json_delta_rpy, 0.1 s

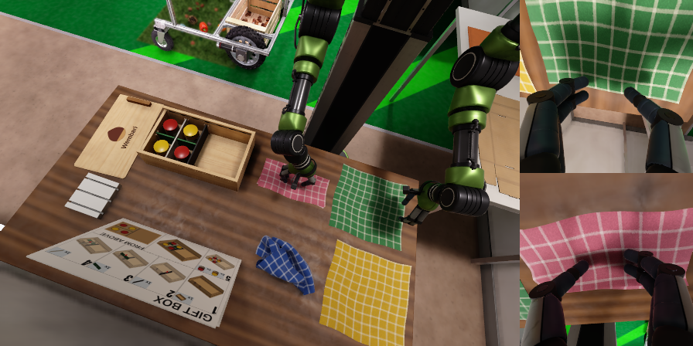R 399 -117 20, 0 0 -100, 0 -100 0, 50, tips 0 -34 145, 12 33 147, -12 33 146. L 379 276 51, 14 0 -99, -99 0 -14, 50, tips 0 35 146, 12 -33 146, -12 -33 147. Base. Camera 777 -179 813, -41 -8 -91, -34 94 7

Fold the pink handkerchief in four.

{"right": {"position": {"x": -0.3, "y": -0.7, "z": -1.3}}}
